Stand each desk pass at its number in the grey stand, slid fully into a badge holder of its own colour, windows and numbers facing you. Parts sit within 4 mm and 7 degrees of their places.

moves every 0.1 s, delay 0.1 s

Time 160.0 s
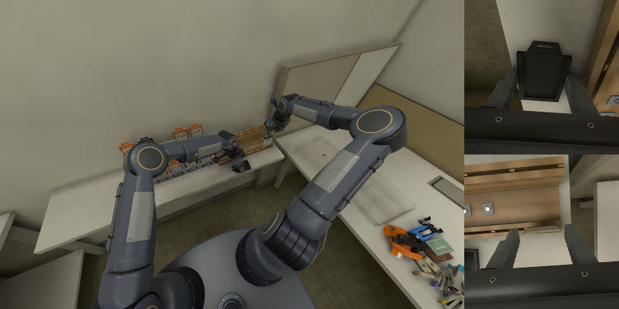C550 R548645403488595527591500542057e584563319 L510669367529595510469499595060e442582310

L489470498505508511500
L482472498506510514500
L476475498507511515500
L474478497507511515500
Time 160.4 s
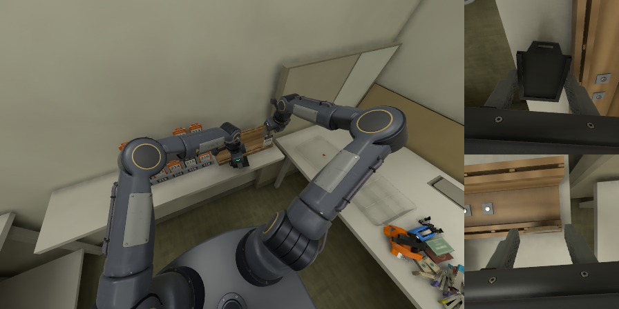C550 R547645403488595527591500542057e584563319 L506659367517598513480490597060e444575307

L471480497506510514500
L471481497506510514500
L470482497507510515500
L470482497507511515500
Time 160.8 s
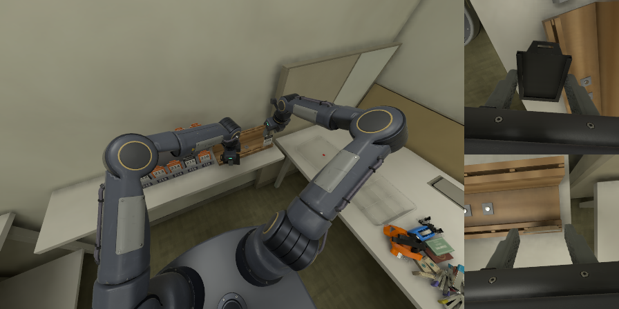C550 R547645403487595527591500542057e584563319 L495650366499598521498479598060e443567301

L470483497506510514500
L469484497506510515500
L469484497507511515500
L470484497507511515500
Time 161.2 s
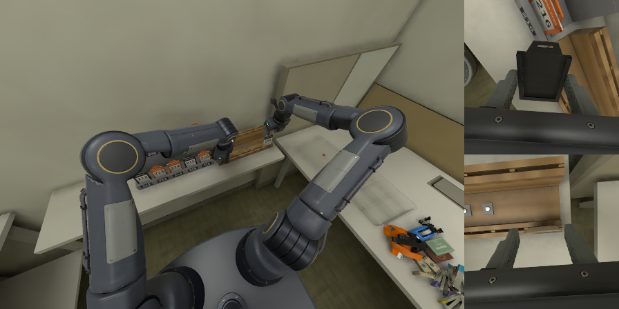C550 R548645403487595527591500542057e584563319 L481643365481592533520471593060e441557294

L469484497506511515500
L469485497506510514500
L469484498507510514500
L468484498507510515500
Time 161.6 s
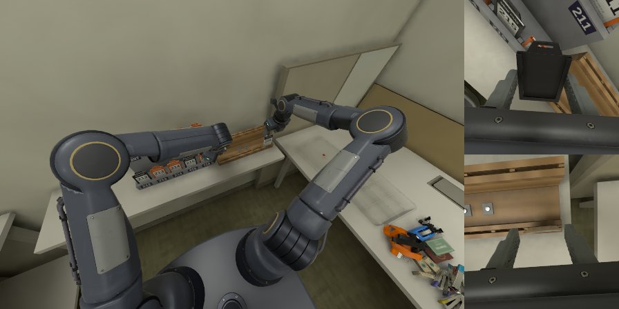C550 R548645404487595527591500542057e584563319 L470637365470585543539469587060e439552289

L469485497506510515500
L469486498506510514500
L469486498507510514500
L468486498507511515500
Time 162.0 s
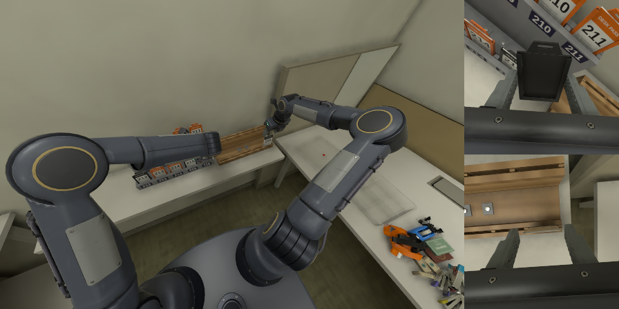C550 R548645404487595527591500542057e584563319 L457631364460573556557472577060e436547282

L468487498507510515500
L468487499506510514500
L468487500506510514500
L468488501507510514500
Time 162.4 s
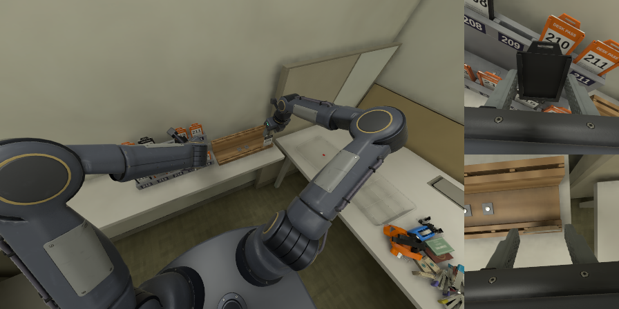C550 R548645404487595527591500542057e584563319 L443625364456557570575481563060e431542274

L467489501507511515500
L468491504507511515500
L469493509507511514500
L474496515506509512500
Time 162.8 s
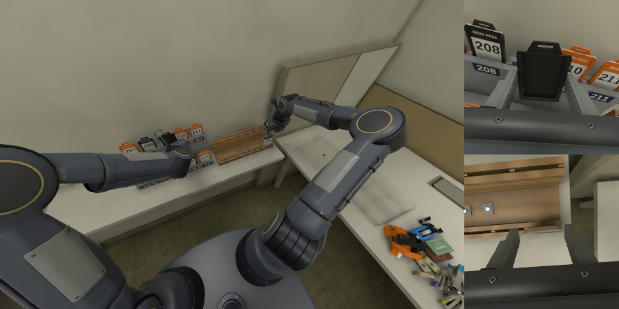C550 R548645404487595527591500542057e584563320 L429622366457540581587493549060e426542271

L480498519504506509500
L488499516502503505500
L495499508501501502500
L499499501
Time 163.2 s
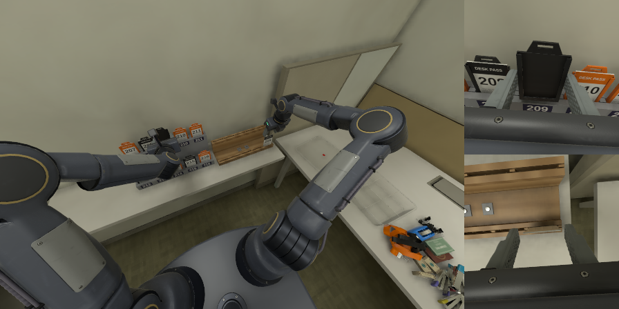C550 R548645404487595527591500542057e584563319 L422621372460532586591500542060e424544274

hold
hold
R499501499 L497502503501501499500
R499504498 L495505507
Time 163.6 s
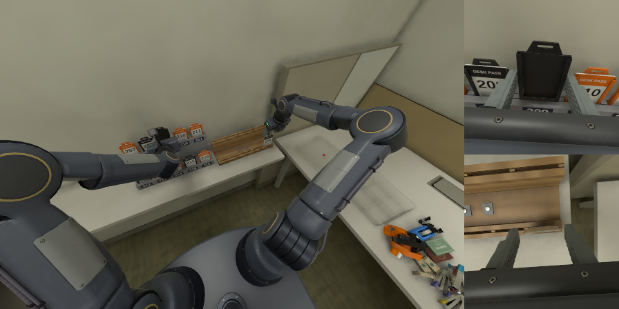C550 R548645404488595527591500542057e584563320 L422621373460531586591500542060e423545275

R499506498 L495508506
R500506499 L498510502
R500505499 L500513499
R500505498 L500516498
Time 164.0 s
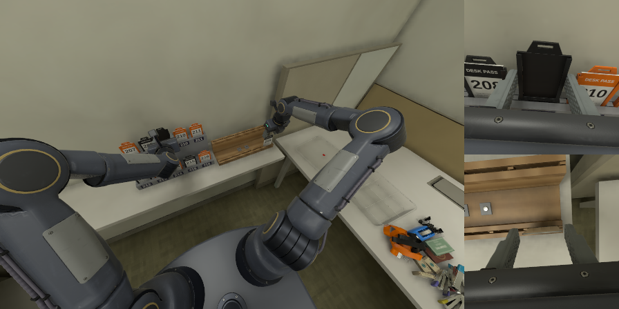C550 R548648404488595527591500542057e585564320 L421626375461531587591500541060e422548279

R500504498 L500514498
R500503498 L500510499
R499501498 L500505499
hold
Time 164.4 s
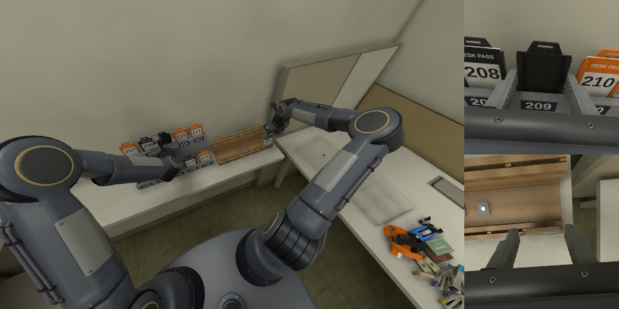C550 R548649403488595527591500542057e585564320 L421631375461531587591500541060e422550282

hold
hold
R500499499500500500492 L499499498500500500510
L499499498500500500505
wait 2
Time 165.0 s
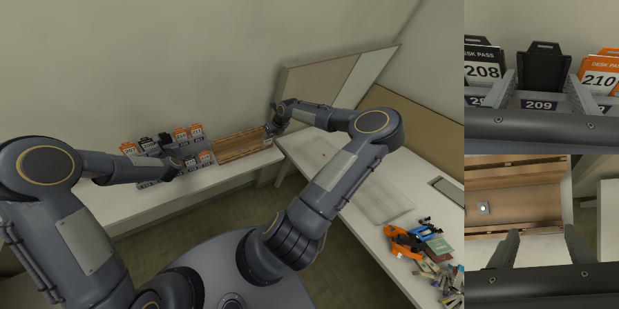C550 R548649403487595527591500542054e585564321 L421631375461531587591500541070e422550282

L500499499
hold
R499499499500500500494
hold
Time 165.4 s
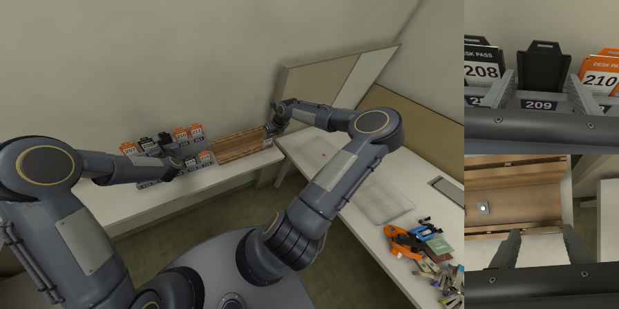C550 R548649403488596527591500542054e585564321 L421631375461531586591500541065e422550282

R499491499 L501499495
R499478500 L503499489
R495465499 L506499481499500499500e504493493
R487458496501500500500 L508499474498500499500e505490488
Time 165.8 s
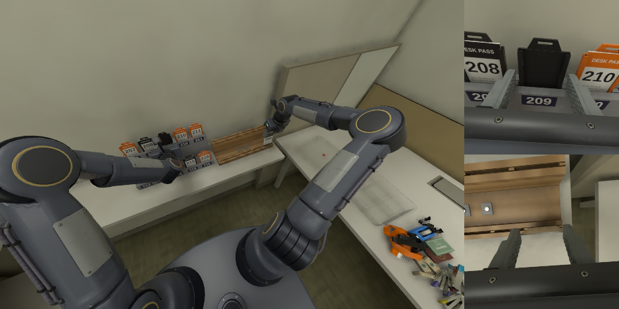C550 R547642403487596527591500542053e584561319 L422631371461532586591500541065e423549280

R474459492 L504499468497500498500
R461467488 L495498467496500498500
R452473486 L486498467495500498500
R448476485e484490502 L481497468494500498500
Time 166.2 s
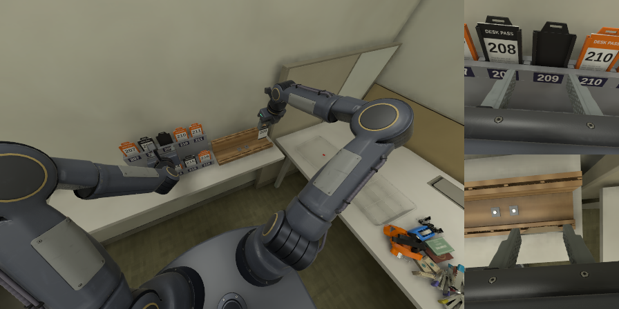C550 R535629400487595528591500542053e579556316 L422630360462536585591499541065e422545274

R448478484e485493504 L478497469494500497500
R448479483501500501500e484494506 L476497471494500497500
R448480484 L475497472494500497500
R448481484 L475496472494500498500
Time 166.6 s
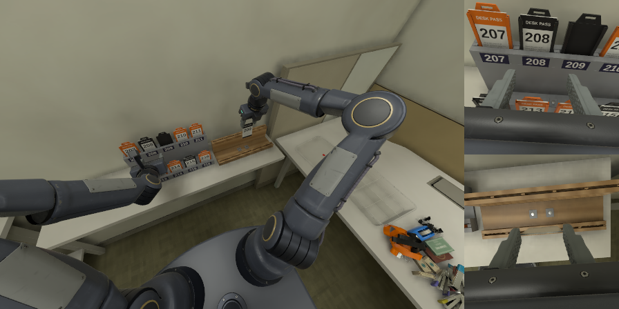C550 R514620394487595528591500541053e572552317 L413629348463545581591499541065e417540260

R447482484 L475497472495500498500
R447481484 L474497472495499498500
R448481484501500501500e475502514 L474497472494500497500
R447482483e473503516 L474496472494500497500
